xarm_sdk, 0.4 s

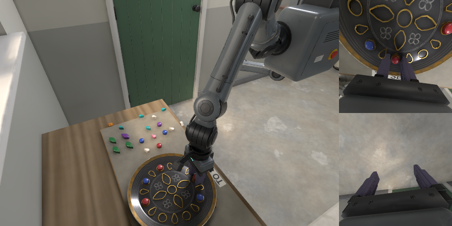R 528 -81 577, 0 0 -100, 0 100 0, 94. L -176 664 814, 0 0 -100, 100 -1 0, 30. Base. Camera -474 922 1410, 68 -36 -64, -47 -88 -1
right.set_servo_cartesian([528.5, -81.1, 577.1, -180.0, 0.0, -180.0])
right.set_gripper_position(850)
left.set_servo_cartesian([-175.5, 664.5, 814.0, 179.9, 0.0, 89.3])
left.set_gripper_position(273)
base.move(0.0, 0.0, 0.0)

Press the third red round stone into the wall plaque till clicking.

left.set_servo_cartesian([-174.4, 664.5, 819.8, 180.0, 0.0, 89.3])
left.set_gripper_position(272)
base.move(0.1, -0.1, 0.0)
